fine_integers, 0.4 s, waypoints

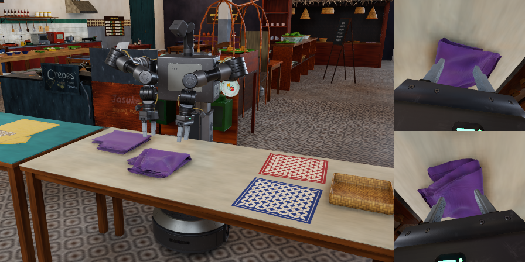R 554 -55 131, 18 6 -98, -97 16 -17, 69. L 581 137 132, 16 -9 -98, 98 -12 17, 68. Base. Camera 2191 688 689, -92 -27 -29, -28 96 0
55394,-5467,13149,-19273,22528,-1132,6902,58077,13661,13166,22262,19565,905,6840,0,0,0

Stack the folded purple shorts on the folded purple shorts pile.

50706,-5792,13113,-19731,22870,-877,6902,53448,14188,13168,22671,19815,645,6840,9,0,-1
